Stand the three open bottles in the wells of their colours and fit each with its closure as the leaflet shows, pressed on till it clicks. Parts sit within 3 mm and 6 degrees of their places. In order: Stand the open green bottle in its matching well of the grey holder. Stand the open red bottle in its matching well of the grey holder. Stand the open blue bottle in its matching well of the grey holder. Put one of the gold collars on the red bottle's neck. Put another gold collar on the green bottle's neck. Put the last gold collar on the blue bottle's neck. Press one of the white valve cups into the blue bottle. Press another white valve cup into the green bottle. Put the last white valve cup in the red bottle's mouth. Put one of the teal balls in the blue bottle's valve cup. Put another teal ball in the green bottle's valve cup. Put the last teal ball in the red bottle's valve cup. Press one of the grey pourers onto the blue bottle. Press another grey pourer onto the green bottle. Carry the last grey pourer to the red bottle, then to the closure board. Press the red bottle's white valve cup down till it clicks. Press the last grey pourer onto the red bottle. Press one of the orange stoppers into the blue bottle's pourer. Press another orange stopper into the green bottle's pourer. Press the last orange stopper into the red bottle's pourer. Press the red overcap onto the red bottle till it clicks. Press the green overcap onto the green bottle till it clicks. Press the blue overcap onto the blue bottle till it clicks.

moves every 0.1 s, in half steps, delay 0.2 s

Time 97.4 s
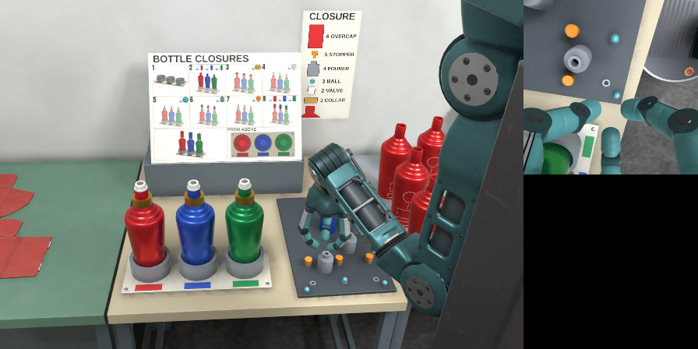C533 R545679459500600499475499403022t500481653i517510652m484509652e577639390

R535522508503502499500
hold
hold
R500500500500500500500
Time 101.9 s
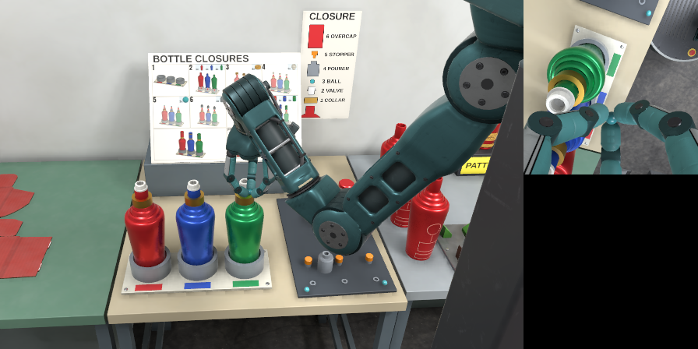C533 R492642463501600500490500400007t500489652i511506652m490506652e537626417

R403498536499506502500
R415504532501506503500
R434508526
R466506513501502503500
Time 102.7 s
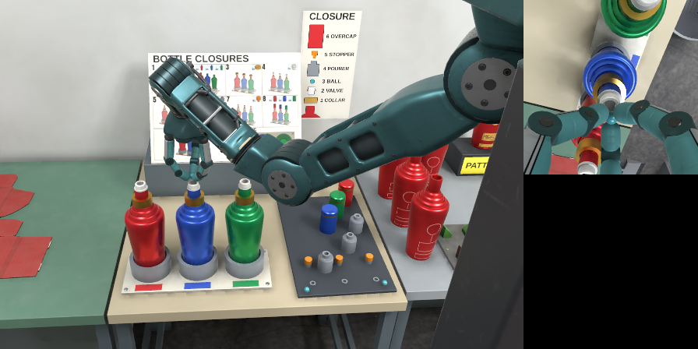C533 R470642471500600500485500401007t500489652i511506652m490506652e519611424

hold
R501512503
R503520503
R501514503
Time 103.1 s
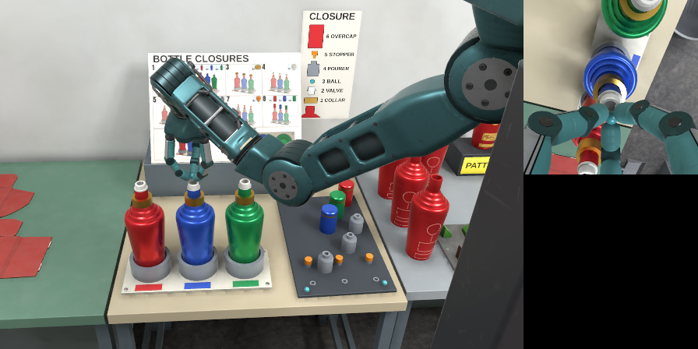C533 R470644471500600500485500401007t500489652i511506652m490506652e520611424

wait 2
Rt500504498i494497497m506497497
Rt500501499i498499499m502499499
Rt500499500i501500500m499500500
Rt500499500i501501500m499501500
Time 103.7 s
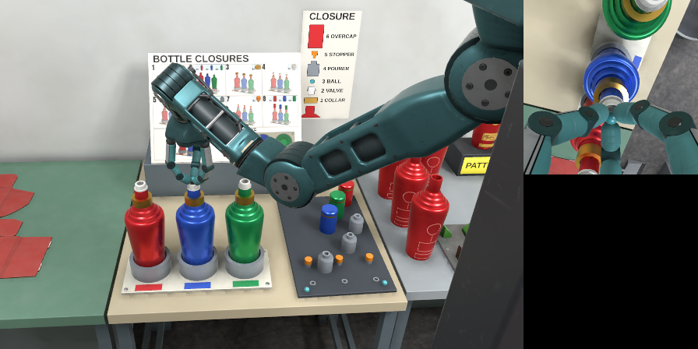C533 R470645472500600500485500401007t500488652i511506652m490506652e520612424

Rt500498500i502501500m498501500
Rt500498500i502501500m498501500
Rt500494500i505503500m495503500
Rt500493500i505503500m494503500
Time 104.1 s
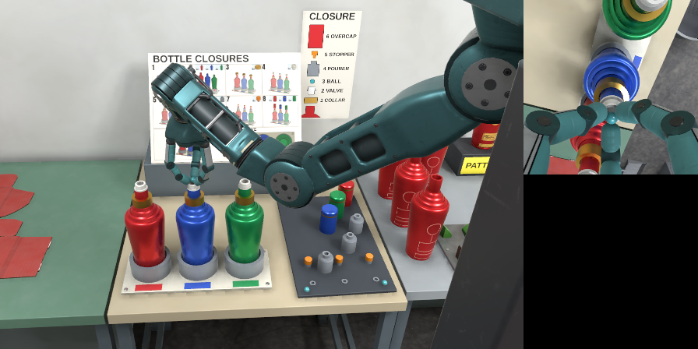C533 R470645472500600500485500401012t500486652i513507652m488507652e520612424

hold
hold
R502498501
R506484500
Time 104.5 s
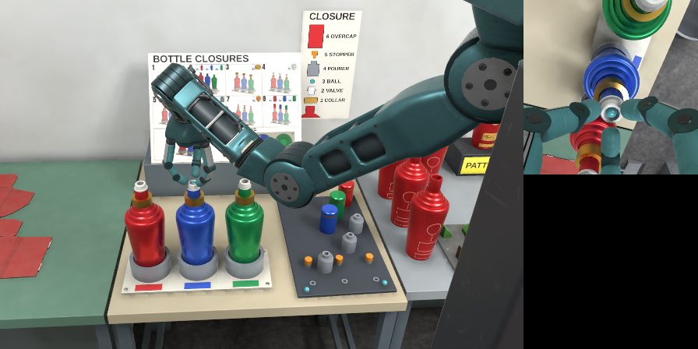C533 R470645472500600500485500401024t500479652i518510652m482510652e520612424

R515472499t500501500i499499500m501499500
R541474497t500503499i496498499m504498499
R570484495t500501500i499499500m501499500
R591492495t500502499i497498499m503498499
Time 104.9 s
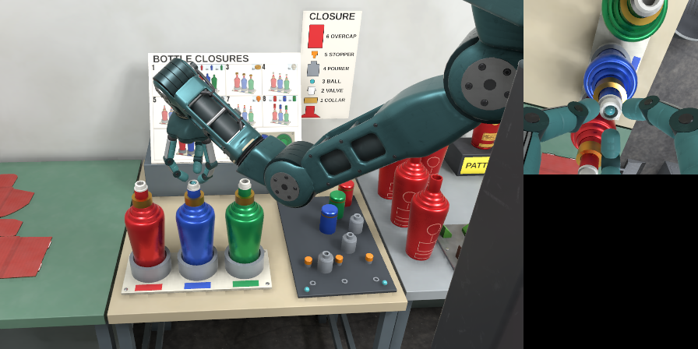C533 R472641472500600500485500401024t500480652i518510652m482510652e522613424

R603500496t500500501i501501501m499500501
R604508492
R603516491499502497500
R601528491499504497500
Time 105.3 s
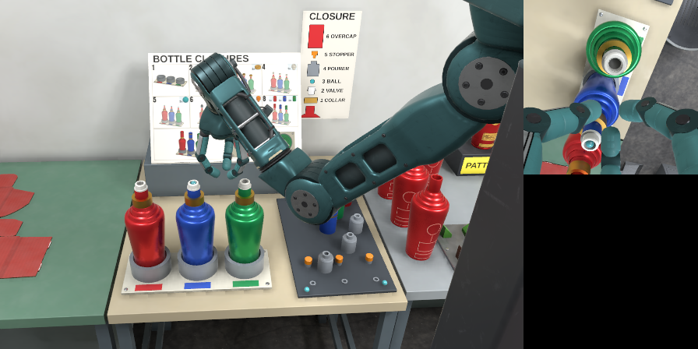C533 R495640470499600500485500401021t500481652i516509652m484509652e535623422

R596538491501506498500
R594544490501506498500
R593548488500506500500
R591552487500506500500
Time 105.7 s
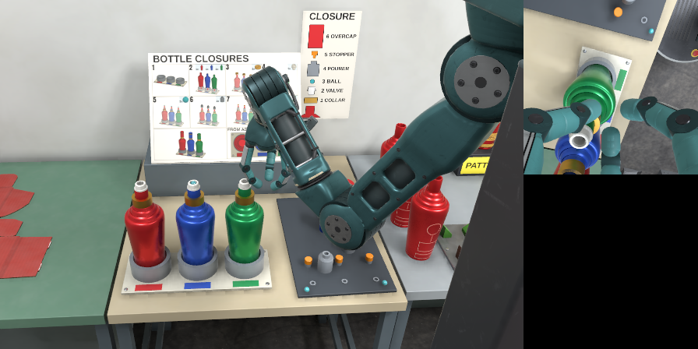C533 R514646469500600500482500402022t500481653i517510653m484509653e551632416

R589554488501506498500
R589554488501508498500
R589554488500508500500
R589556488500506500500
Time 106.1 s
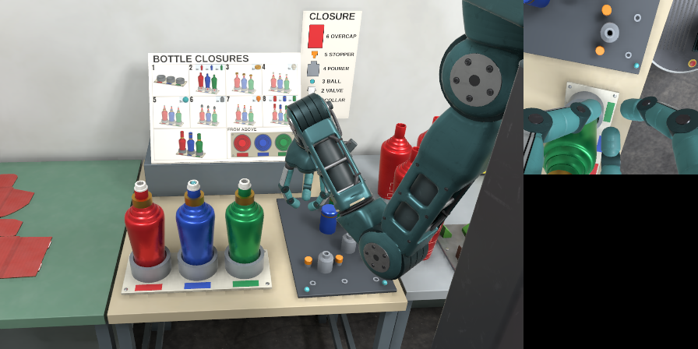C533 R534658466500600500477500403022t500481653i517510653m484509653e566638405

R589556488501506498500
R589556488501508498500
R587556488501508498500
R587556488501506498500
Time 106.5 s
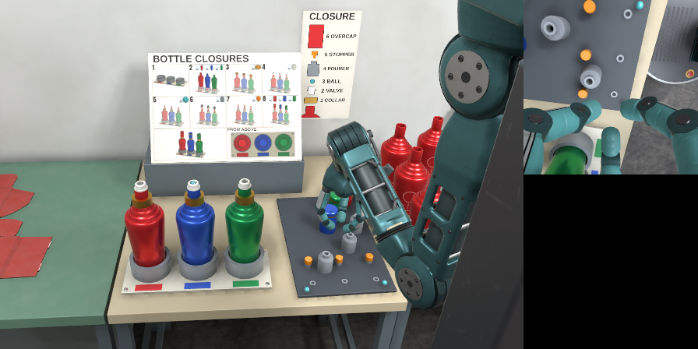C533 R556672463500600500471500404022t500481653i517510653m484509653e576639391

R585554487500506500500
R574546490500506500500
R560538493501504498500
R534522495
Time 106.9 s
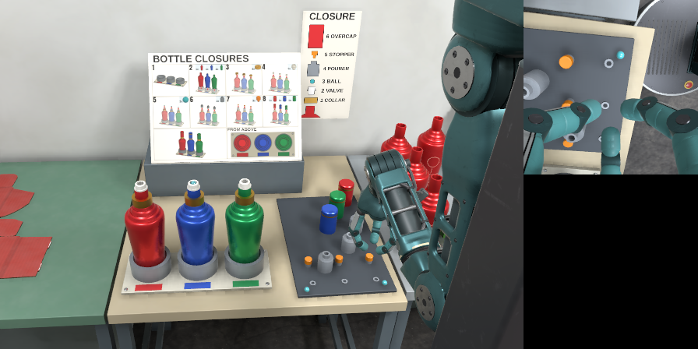C533 R572682461499600499467499406022t500481653i517510653m484509653e577638380

hold
R500500500
hold
R502504501
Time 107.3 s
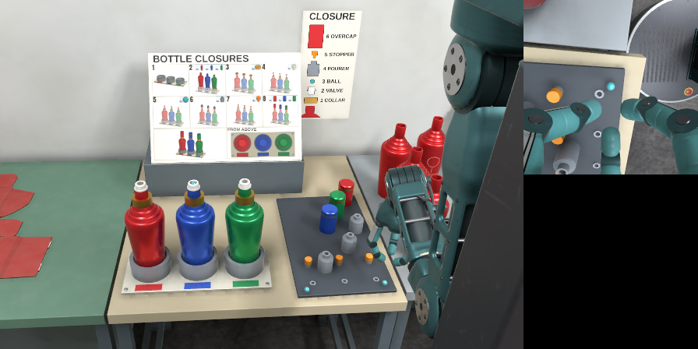C533 R578686460500600500466499406022t500481653i517510653m484509653e576638379

R502530501
R500556500
R500570500
R500568500502500501500t500501500i499499500m501500500
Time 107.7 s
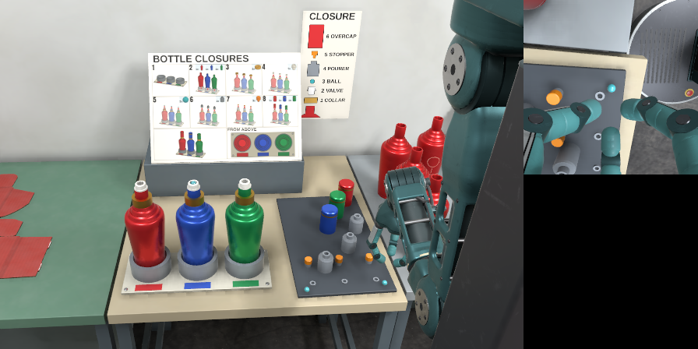C533 R579692460500600499466499406022t500481653i517510653m484509653e576638378

R500554500t500504498i495497498m505497498
R500536500t500502500i498499500m502499500
R500518500t500503499i496498498m504498498
Rt500500501i501500501m499501501
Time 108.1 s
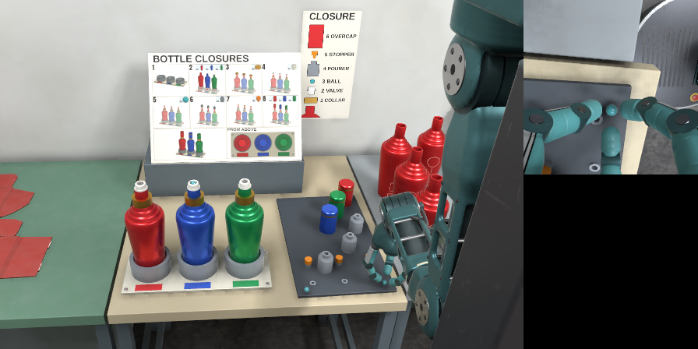C533 R579704460500600500466500406017t500483652i514508652m486508652e576638378

hold
Rt500502501i499500501m501500501
Rt500505500i496498500m504498500
Ri495497500
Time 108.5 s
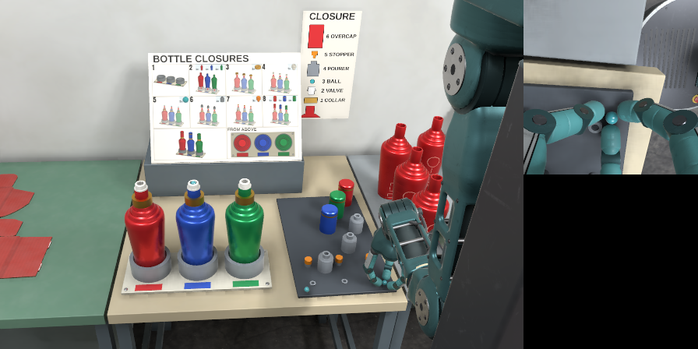C533 R579705460500600500466500406016t500484653i514508653m486508653e576638378

Rt500506500i495497500m505497500
Rt500501499i499499499m501499499
Rt500504498i495497497m505497497
Rt500506496i491495494m509495494
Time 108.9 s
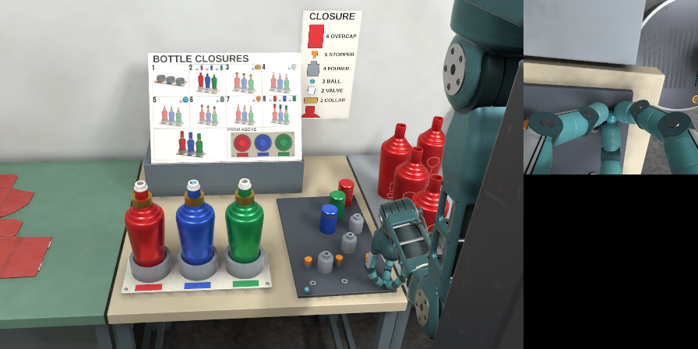C533 R579705460500600500466500406008t500488653i511506653m489507653e576638378

Rm508495495
hold
Ri493496496
Rm507496496
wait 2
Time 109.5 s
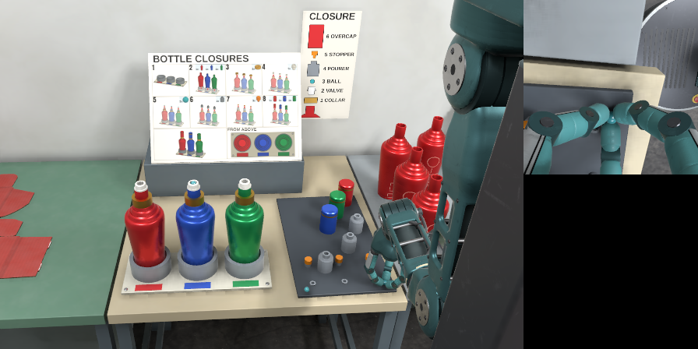C533 R579705460500600500466500406006t500489652i510506652m490506652e576638378

R500482500
R497462501
R482450504500498500500
R462442506500494500500
R442436509500492500500
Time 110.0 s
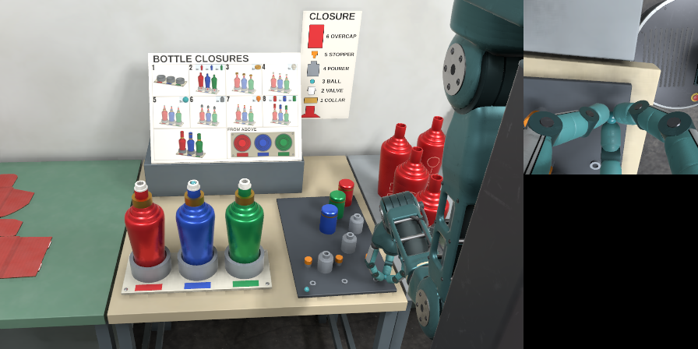C533 R576696461500600500467500405006t500489652i510506652m490506652e576638378

R431434510500490500500
R426434512500488500500
R426434512498488499500
R426434512497490501500
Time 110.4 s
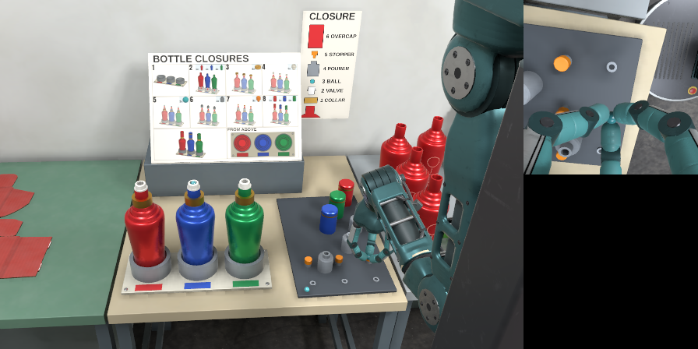C533 R563684462501600501474501403006t500489652i510506652m490506652e578638383

R424434512499490502500
R424436512499488502500
R424436512497488501500
R421436513497488501500
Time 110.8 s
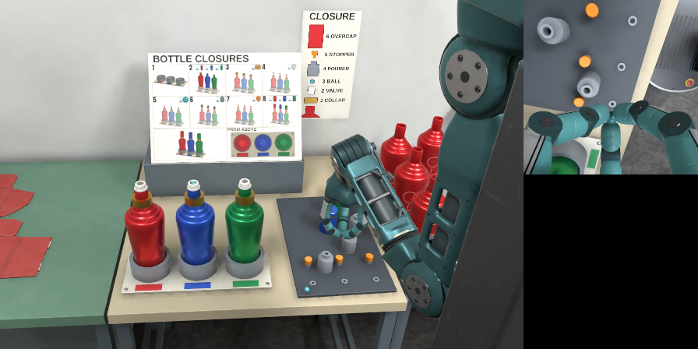C533 R544668465500600501483501401006t500489652i510506652m490506652e574639395

R421436513500488500500
R421438513500490500500
R421440513498490499500
R419442514499488502500
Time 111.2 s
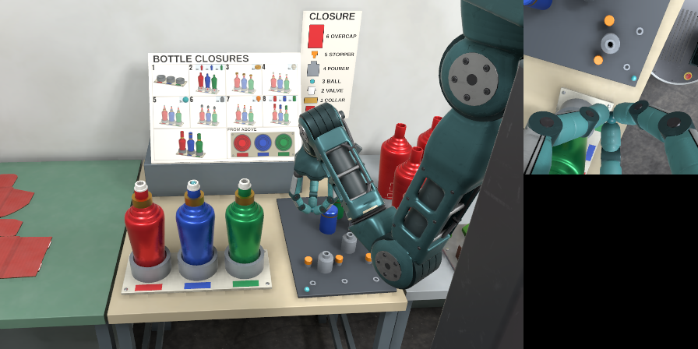C533 R529655467501600501490501400006t500489652i510506652m490506652e562637409

R417446514499488502500
R414456517500488500500
R412468520500488500500
R421484521499490502500
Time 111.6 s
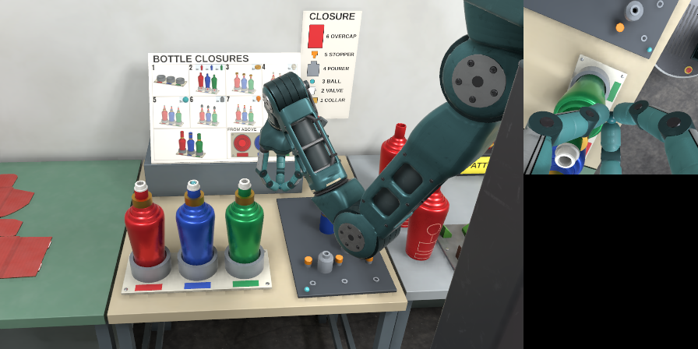C533 R511644471501600501499501400006t500489652i510506652m490506652e547630419

R437498518499494502500
R466504512
hold
hold
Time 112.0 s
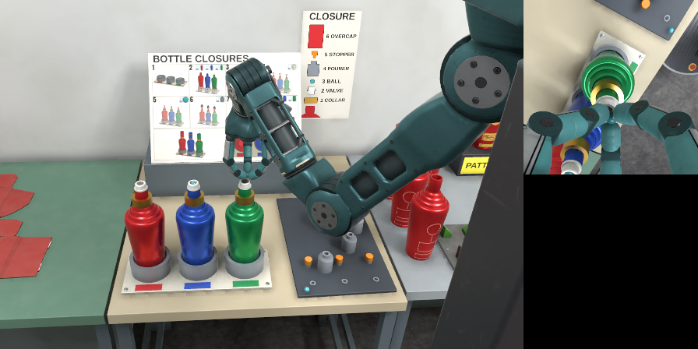C533 R497642474501600500504500400006t500489652i510506652m490506652e538625423

R503498499
R500500500
R498510499
R498516499
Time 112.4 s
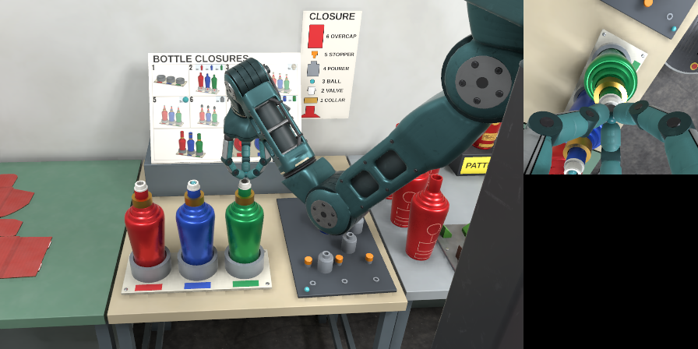C533 R497642474500600500504500400006t500489652i510506652m490506652e539625423

R499512497
hold
hold
hold
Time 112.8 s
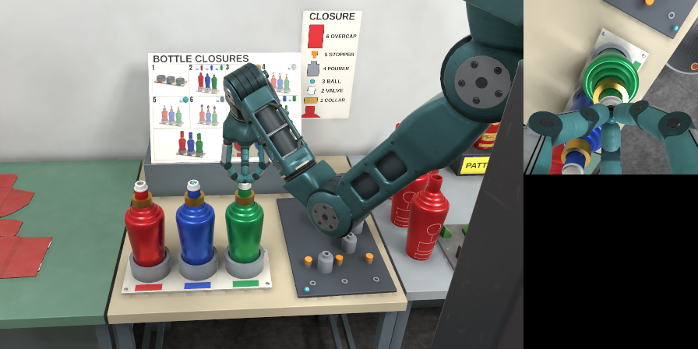C533 R497645474500600500504500400006t500489652i510506652m490506652e539626423

Rt500503498i496498498m504498498
Rt500500501i499500500m501500500
Rt500499500i501500500m499500500
Rt500498500i501501500m499501500
Rt500498499i502501499m498501499
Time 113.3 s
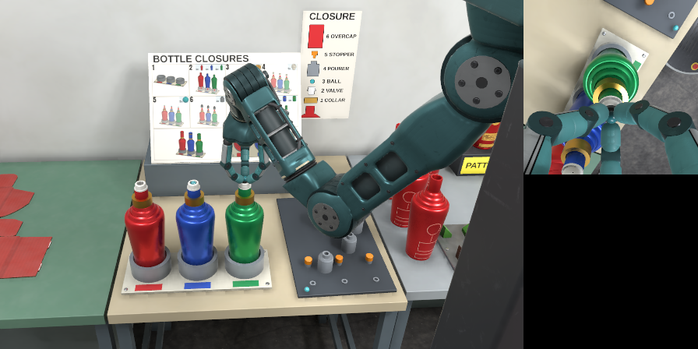C533 R497645474500600500504500400009t500488653i511507653m488507652e539626423

Rt500497500i503501500m497501500
Rt500492500i506503500m494504500
hold
hold
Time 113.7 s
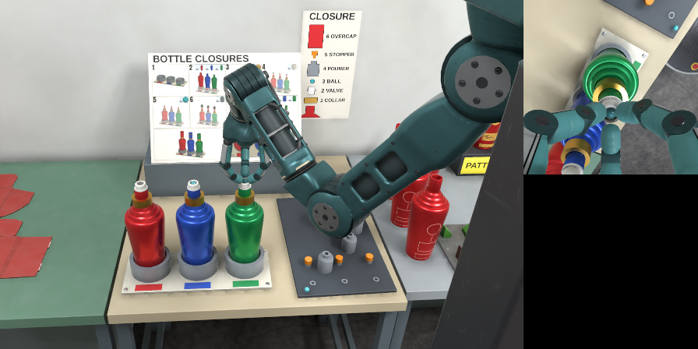C533 R497645474500600500504500400016t500484652i514508652m486508652e539626423

Ri502501500
R503490499
R505474498
R518476491500498500500t500501500i498499500m501499500
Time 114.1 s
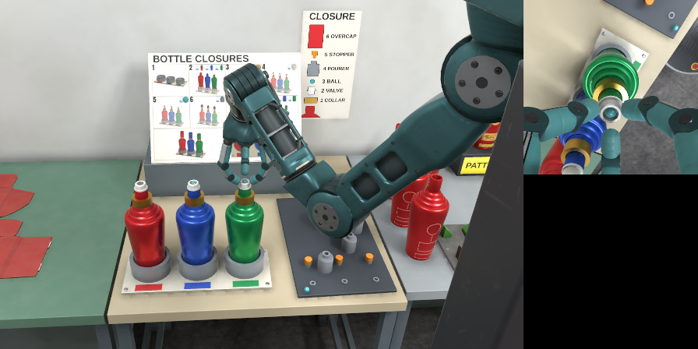C533 R497643474500600500504500400025t500479652i518510652m482510652e539626423

R539496480t500505499i494497498m506497498
R555526468t500501500i499500500m501500500
R563552465t500503499i496498498m504498498
R566572464t500499501i502501501m498501501
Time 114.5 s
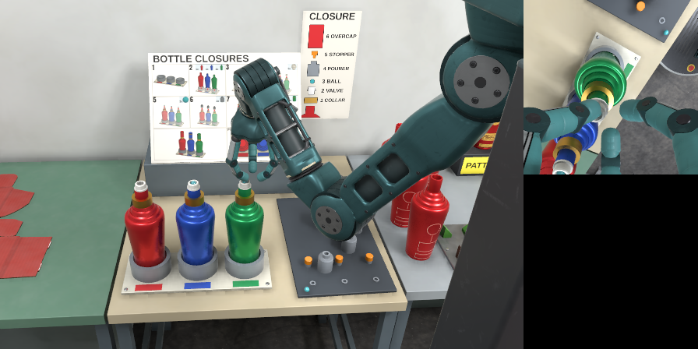C533 R505643470500600500505500400018t500482652i515508651m485509651e544629420

R561582464i502501501
R556586467
R553588470
R553588470
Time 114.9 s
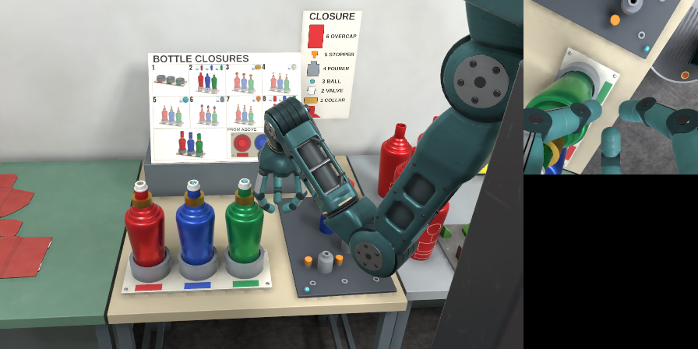C533 R520663461500600500505500400021t500481653i516509652m483510652e561637406

R554588468
R548582470
R540570476
R527548482
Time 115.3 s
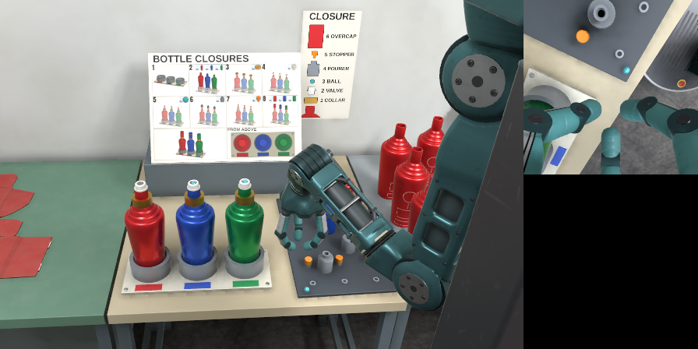C533 R531681455500600500505500400021t500481653i516510652m483510652e575639393

R513520492
R503504499
hold
hold
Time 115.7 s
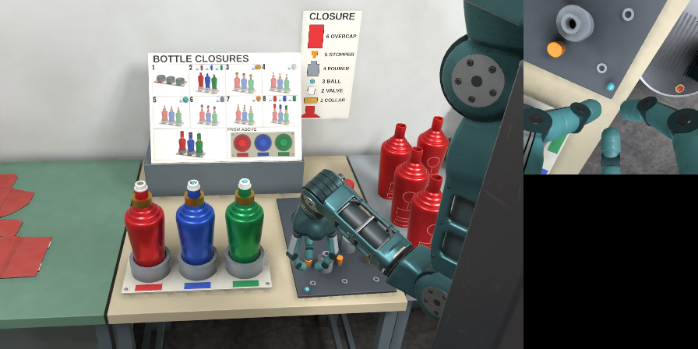C533 R533686453500600500505500400021t500481653i516510652m483510652e579639389

R499530502
R499560502
R502572501
R499570502t500502500i498499500m502499500
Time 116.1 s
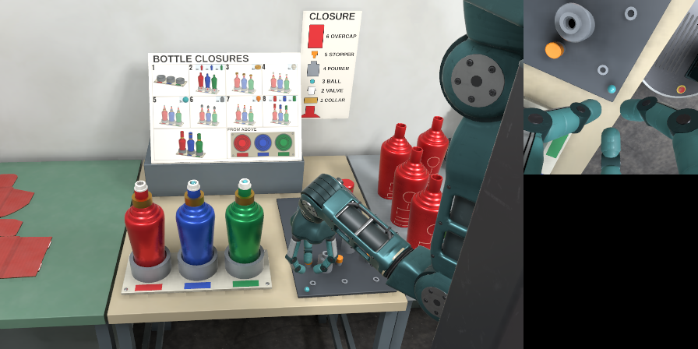C533 R533694454500600500505500400021t500481653i516510652m483510652e580639389

R500556500t500503499i497498499m503499499
R500536500t500506497i493496497m507496497
R500516500t500501500i499500500m501500500
R500504500t500503499i497498499m503498499
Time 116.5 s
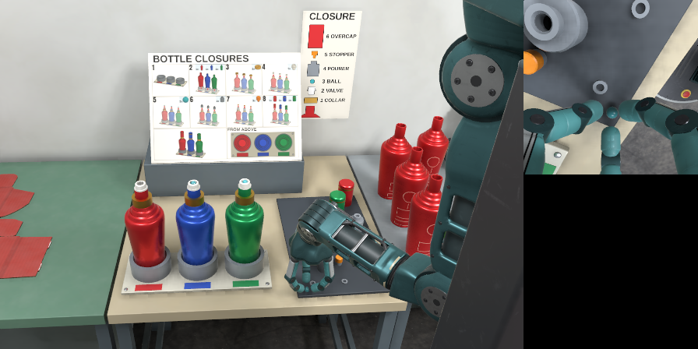C533 R533705454500600500505500400012t500485651i512507651m487507651e579639389

Rt500498502i503501502m498501502
Rt500501500i498499500m502499500
Rt500500501i501500501m499501501
Rt500504501i497498501m503498501
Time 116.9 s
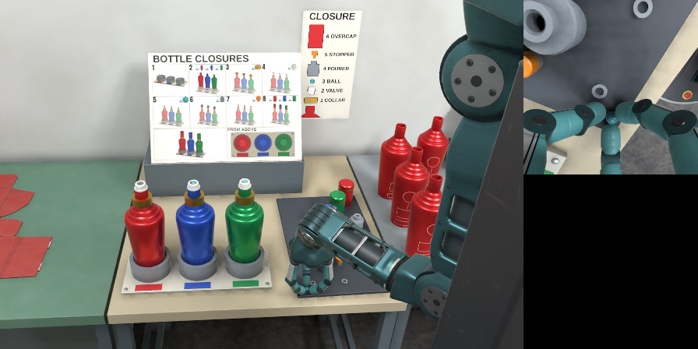C533 R533705454500600500505500400013t500485652i512507652m487507652e579639389

hold
Rt500505500i496498500m503498500
Rt500502499i499499499m501499499
Rt500504497i495497497m505497497
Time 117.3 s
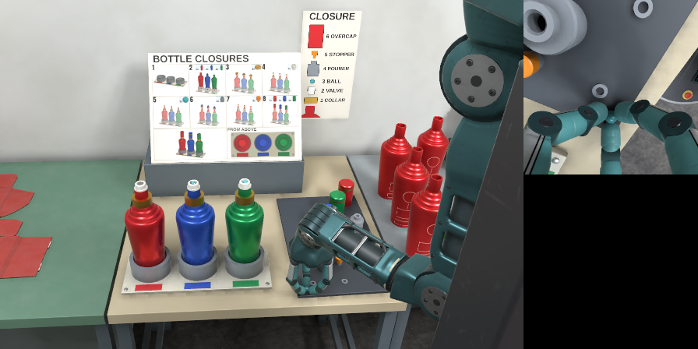C533 R533705454500600500505500400009t500488653i511506653m489507653e579639389

Rt500507496i491495495m509495495
hold
hold
R500480500
